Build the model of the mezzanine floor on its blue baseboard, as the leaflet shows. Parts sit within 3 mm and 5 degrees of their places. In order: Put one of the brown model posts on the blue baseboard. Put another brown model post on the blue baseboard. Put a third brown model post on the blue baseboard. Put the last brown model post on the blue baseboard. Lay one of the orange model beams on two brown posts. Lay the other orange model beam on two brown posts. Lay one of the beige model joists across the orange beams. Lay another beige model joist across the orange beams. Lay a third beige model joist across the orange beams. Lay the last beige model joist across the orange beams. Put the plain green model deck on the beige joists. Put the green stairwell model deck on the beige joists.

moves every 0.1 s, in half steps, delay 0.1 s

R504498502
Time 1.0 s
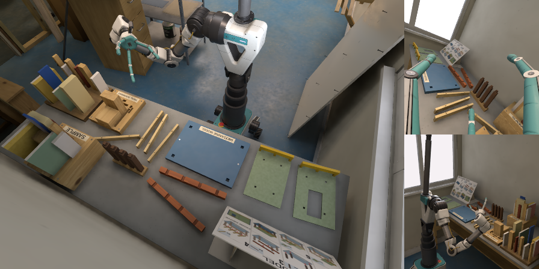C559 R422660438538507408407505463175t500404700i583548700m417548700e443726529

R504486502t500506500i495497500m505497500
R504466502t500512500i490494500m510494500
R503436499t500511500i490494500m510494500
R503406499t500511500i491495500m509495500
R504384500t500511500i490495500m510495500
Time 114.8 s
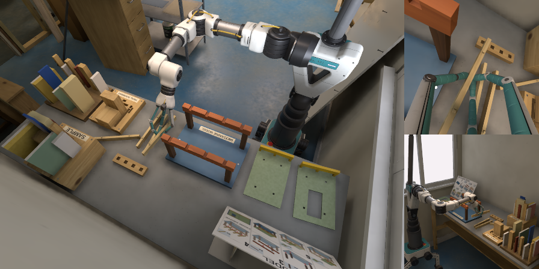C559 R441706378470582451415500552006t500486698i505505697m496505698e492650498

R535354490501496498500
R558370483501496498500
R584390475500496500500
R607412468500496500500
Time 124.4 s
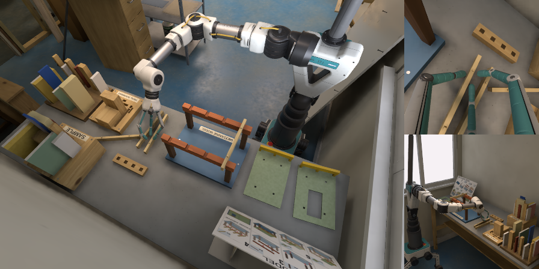C559 R428724380481586452407500537030t500479699i518510699m482511699e489652491

R500534491
R501522494
hold
hold
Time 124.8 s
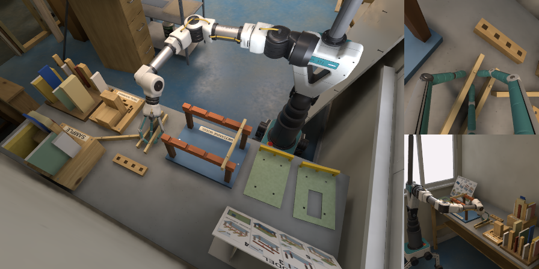C559 R427730379481586452407500537030t500479699i518510699m482511699e488653489

Rt500502500i498499500m502499500
Rt500504500i496498500m503498500
Rt500504500i496498500m503498500
Rt500504500i496498500m503498500
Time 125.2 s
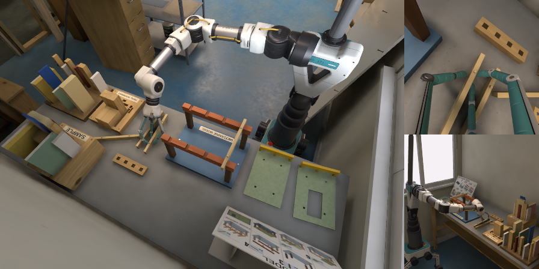C559 R427730379481586452407500537024t500482699i516509699m484510699e488653489

Rt500504500i496497500m503498500
Rt500504500i496497500m503498500
Rt500499500i500499500m503498500
Rt500499500m504498500
Rm504497500
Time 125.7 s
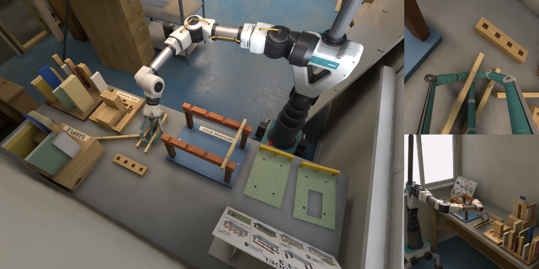C559 R427730379481586452407500537017t500484700i512507700m488508699e488653489

Rm504497500
Rm504497500
Rm504497500
Rm505496500
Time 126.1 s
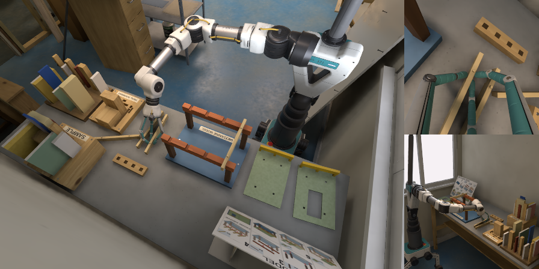C559 R427730379481586452407500537015t500483700i513507700m492505700e488653489

Rm505496500
Rt500506498i494497498m506495497
Rt500513495i485492494m513491492
Rt500519493i479488491m520487488
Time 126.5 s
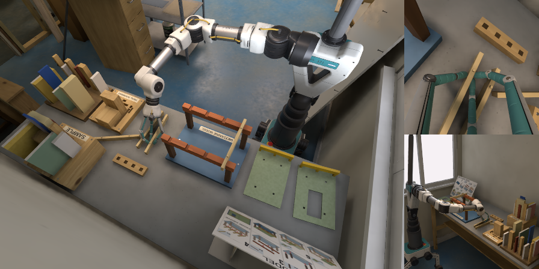C559 R427730379481586452407500537007t500484699i507505698m497505699e488653489

Rt500519493m519486489
Ri483489492m518485490
Rt500517494m517485490
hold
hold
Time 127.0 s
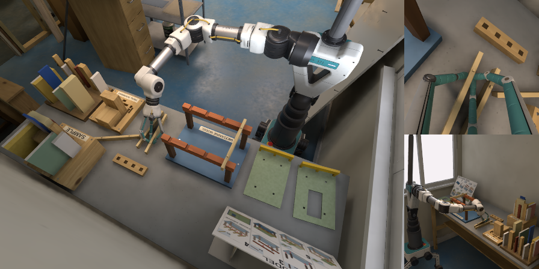C559 R427730379481586452407500537006t500485698i506504697m498505698e488653489

hold
R504476500
R504452500
R507418499500502500500
R512392497
